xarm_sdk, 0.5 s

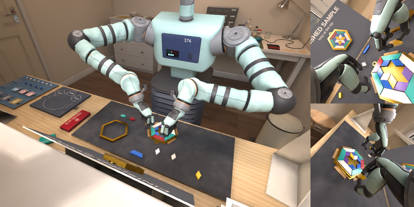R 420 -36 43, 1 3 -100, 46 89 3, 6, tips 14 25 90, 15 50 92, 6 38 53. L 447 75 57, 3 1 -100, -95 31 -2, 12, tips 14 -22 90, 14 -57 91, 5 -37 61. Base. Camera 891 210 543, -74 -33 -59, -41 91 1
right.set_servo_cartesian([419.7, -35.5, 42.7, 178.1, -0.1, 152.8])
right.set_gripper_position(66)
right.move_thumb(14.5, 25.3, 90.3)
right.move_index(15.2, 50.1, 91.7)
right.move_middle(5.8, 38.1, 53.1)
left.set_servo_cartesian([447.5, 75.0, 56.6, -178.7, 1.1, -107.9])
left.set_gripper_position(130)
left.move_thumb(14.3, -21.7, 90.3)
left.move_index(14.3, -56.8, 91.3)
left.move_middle(5.4, -36.5, 61.5)
base.move(0.0, 0.0, 0.0)

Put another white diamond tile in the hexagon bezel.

right.set_servo_cartesian([425.2, 26.2, 52.8, 178.1, 0.0, 149.2])
right.set_gripper_position(0)
right.move_thumb(15.2, 30.8, 88.0)
right.move_index(16.3, 44.4, 89.2)
left.set_servo_cartesian([504.4, 118.5, 55.6, -178.5, 0.2, -141.9])
left.set_gripper_position(158)
left.move_thumb(14.3, -20.7, 90.5)
left.move_index(14.3, -58.7, 91.3)
left.move_middle(5.4, -36.4, 61.9)
base.move(0.1, -0.2, 0.0)
